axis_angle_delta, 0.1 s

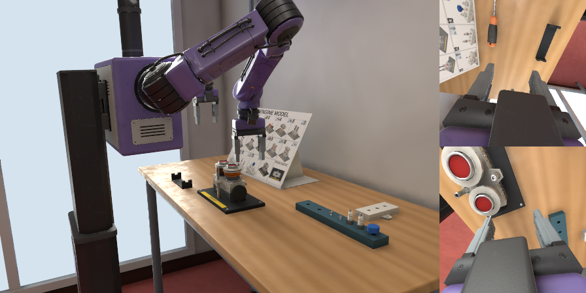R 372 -94 157, 0 0 -100, 97 -22 0, 72. L 384 258 241, 0 0 -100, -100 2 0, 66. Base. Camera -201 -1069 416, 43 88 -19, 90 -44 -4

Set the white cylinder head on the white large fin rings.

right position: 5.3 -5.3 -1.7; rotation: -0.02 0.03 -1.00 14.5
left position: 0.1 0.0 0.0; rotation: 0.70 0.71 -0.13 0.1
base: 0.0 0.0 0.0
